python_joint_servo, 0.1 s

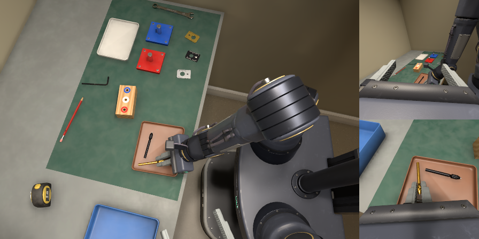R joints -59 50 -37 136 12 -29 11, 425 -55 20, 67 12 -73, 18 -98 0, 10. L joints 23 -10 -1 134 72 76 35, 330 126 308, 39 -92 -7, -89 -36 -26, 110. Torso joints 433. Camera 359 109 919, 1 -33 -95, -100 -4 0
right.servo_j([-1.030, 0.870, -0.640, 2.372, 0.206, -0.512, 0.188])
right.gripper.move(0.010)
left.servo_j([0.397, -0.182, -0.013, 2.347, 1.256, 1.330, 0.608])
left.gripper.move(0.110)
torso.move(0.433)

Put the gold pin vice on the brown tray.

right.servo_j([-1.033, 0.869, -0.641, 2.369, 0.207, -0.505, 0.186])
right.gripper.move(0.025)
